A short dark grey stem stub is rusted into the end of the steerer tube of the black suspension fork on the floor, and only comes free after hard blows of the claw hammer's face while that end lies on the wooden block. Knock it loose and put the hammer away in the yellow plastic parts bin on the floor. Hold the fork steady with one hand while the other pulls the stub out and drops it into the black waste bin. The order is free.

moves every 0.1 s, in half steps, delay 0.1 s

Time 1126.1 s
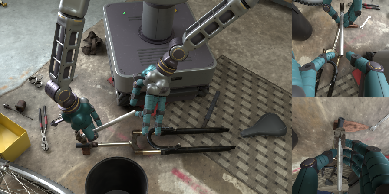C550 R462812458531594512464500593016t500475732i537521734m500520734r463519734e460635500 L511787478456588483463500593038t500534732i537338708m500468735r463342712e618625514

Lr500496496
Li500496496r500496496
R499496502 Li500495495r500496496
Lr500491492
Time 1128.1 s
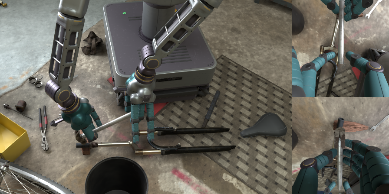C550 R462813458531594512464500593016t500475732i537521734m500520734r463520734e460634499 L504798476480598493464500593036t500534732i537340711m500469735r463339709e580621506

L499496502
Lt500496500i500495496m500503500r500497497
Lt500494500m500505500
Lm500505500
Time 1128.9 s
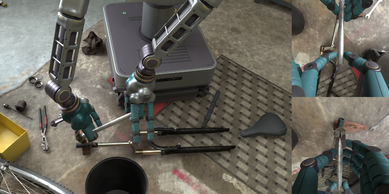C550 R462813458531594512464500593016t500475732i537521734m500520734r463519734e460634499 L504798476480598492464500593021t500526732i537336707m500476735r463340710e580620506

Lt500496498m500505498
Rt500517494i500492498 Lt500489496i500504504m500515494r500501500
Lt500481493i500509508m500524489r500505504
Lt500479492i500511509m500527488r500509507
Li500513510m500528488r500508506
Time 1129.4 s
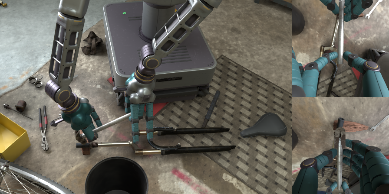C550 R462813458531594512464500593016t500475732i537521734m500520734r463519734e460634499 L504798476480598493464500593016t500523732i537341712m500479734r463347716e580621506

Li500512509r500506504
Li500511507r500503502
Li500511507
Li500509505r500498498
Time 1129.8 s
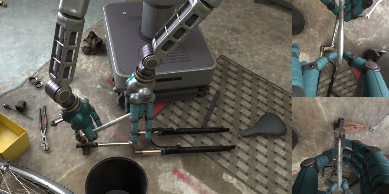C550 R462813458531594512464500593016t500475732i537521734m500520734r463519734e460634499 L504798476480598493464500593016t500523732i537356723m500479734r463360726e580621506

Lt500490497i500500501m500514495r500498499
Lt500499500i500494497m500501500r500498499
Lt500501500i500494496m500499500
Lt500502500m500499500
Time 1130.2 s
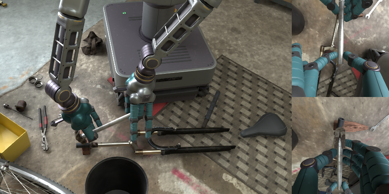C550 R462813458531594512464500593016t500475732i537521734m500520734r463519734e460634499 L504798476480598492464500593018t500524732i537356723m500478735r463361726e580621506

Lt500502499i500497497m500499499
Lt500502499i500493495m500498499
Lt500503499i500493495m500496499
Lt500503500i500493495m500497500
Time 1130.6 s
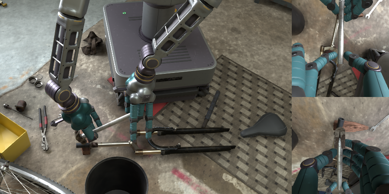C550 R462813458531594512464500593016t500475732i537521734m500520734r463519734e460634499 L504798476480598492464500593023t500527732i537360725m500476734r463359725e580620506

Li500493495
Li500493495r500496497
L501498503i500484488r500487490
L504502502i500487491r500488491e482500501
L504504502t500496500i500479483m500503500r500480484e478498502
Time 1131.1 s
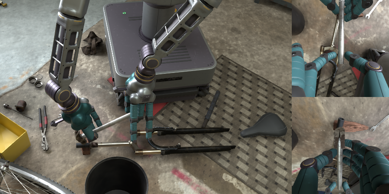C550 R462813458531594512463500593016t500475732i537521734m500520734r463519734e460634499 L504798476480598492464500593027t500529732i537357723m500473734r463356723e580621506

hold
Lt500496500m500504500
Lt500501500m500504500
Lt500501500
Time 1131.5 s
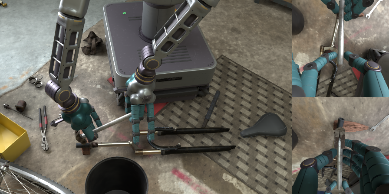C550 R462813458531594512464500593016t500475732i537521734m500520734r463519734e460635500 L504799476480598492464500593022t500526732i537337707m500476734r463337708e577620506

Lm500504500
Lm500504500
Lm500499500
Lt500493498i500504503m500508497r500503503
Lt500486495i500510508m500518492r500509507
Lt500488496i500510508m500516494r500510508
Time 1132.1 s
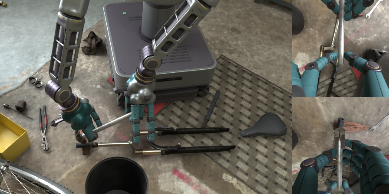C550 R462813458531594512464500593016t500475732i537521734m500520734r463519734e460635500 L504799476480598492464500593018t500526732i537338708m500480734r463337708e577620506

Li500510508r500510508
Li500510507r500510507
Li500510507m500516494r500510507
Lt500489496i500511507r500511507
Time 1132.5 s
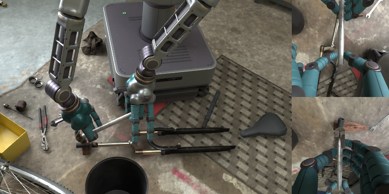C550 R462813458531594512464500593016t500475732i537521734m500520734r463519734e460635500 L504799476480598493464500593016t500525731i537351718m500481733r463351718e577620506

Rm500486494 Li500511507m500517494r500511507
Lt500488496i500511506m500517493r500511506
Li500511506m500518493r500511506
Li500511506r500511505
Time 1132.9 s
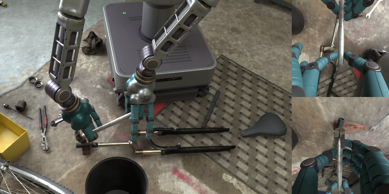C550 R462813458531594512464500593016t500475732i537520734m500519734r463519734e460635500 L504799476480598492464500593016t500525731i537364726m500481734r463364726e577620506

Lt500487495i500510505m500519492r500510505
L503494503
Li500504502m500520492
Lt500486495
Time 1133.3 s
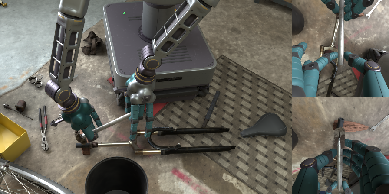C550 R462813458531594512464500593016t500475732i537520734m500519734r463519734e460635500 L504799476480598492464500593016t500525731i537374731m500481734r463375732e577620506

Lt500484494m500523490
Lt500483493m500526488
Rt500513495i500495498m500490496r500493497 Lt500483493
Rt500505499i500498500m500497499r500498500 Lt500482493m500527488
Rt500499500i500501500m500501500r500501500
Rt500499500m500501500
Rt500498500i500502500m500502500r500502500
Rt500498500i500503500m500502500r500502500
Rt500495499i500506500m500506500r500507500
